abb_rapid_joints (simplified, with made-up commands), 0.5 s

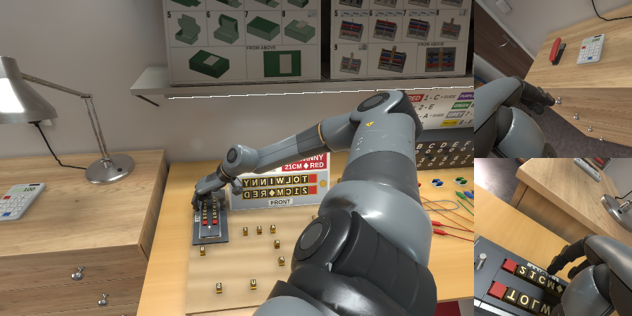R joints 27 100 -66 101 -38 22 113, 478 -379 924, 0 0 -100, 82 57 0, 44, tips 17 4 124, 27 86 125, 6 44 66, -13 42 58. L joints 42 56 -21 124 51 -99 50, 569 208 1182, 0 0 -100, -100 0 0, 96, tips 17 13 122, 29 -106 123, 6 -107 125, -18 -107 121. Torso joints 726. Base. Head -51 38. Camera 105 -67 1494, 50 -61 -61, -78 -63 0
T_ROB_R: MoveAbsJ [27.1,99.9,-66.3,100.9,-38.0,21.8,113.3], v10, fine, tool0;
T_ROB_R: g_MoveTo 44.4;
T_ROB_R: Set_thumb [17.1,4.1,123.8];
T_ROB_R: Set_index [27.1,85.6,125.4];
T_ROB_R: Set_middle [5.6,44.4,65.6];
T_ROB_R: Set_ring [-13.4,41.9,58.1];
T_ROB_L: MoveAbsJ [42.2,56.0,-20.6,123.7,50.8,-99.1,50.2], v10, fine, tool0;
T_ROB_L: g_MoveTo 96.0;
T_ROB_L: Set_thumb [16.9,12.6,122.0];
T_ROB_L: Set_index [29.1,-106.0,123.5];
T_ROB_L: Set_middle [5.6,-106.9,124.6];
T_ROB_L: Set_ring [-18.0,-107.0,121.0];
Set_torso [725.5];
Set_base [0.0,0.0,0.0];
Set_head [-50.9,37.6];

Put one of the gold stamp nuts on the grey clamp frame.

T_ROB_R: MoveAbsJ [27.9,103.5,-65.4,103.4,-37.5,23.2,114.8], v50, fine, tool0;
T_ROB_R: g_MoveTo 43.4;
T_ROB_R: Set_thumb [16.6,5.0,123.8];
T_ROB_R: Set_index [27.6,87.1,125.3];
T_ROB_R: Set_middle [5.6,43.4,74.6];
T_ROB_R: Set_ring [-13.3,40.4,66.4];
T_ROB_L: MoveAbsJ [42.1,56.1,-20.4,123.8,50.9,-99.1,50.2], v10, fine, tool0;
Set_base [0.1,0.0,0.0];
Set_head [-50.7,37.6];
